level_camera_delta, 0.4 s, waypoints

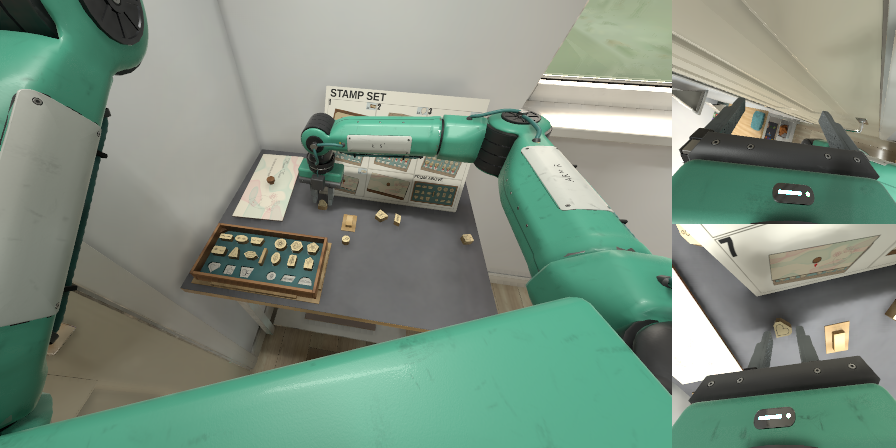R -38 510 487, -1 100 -1, 97 1 -22, 35. L -328 -218 40, -66 52 -54, 0 72 70, 110. Base. Head -12 52. Camera 549, 0 79 61, 100 0 0

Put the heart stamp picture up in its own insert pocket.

R499518499500499500500 L500500500 B500500500
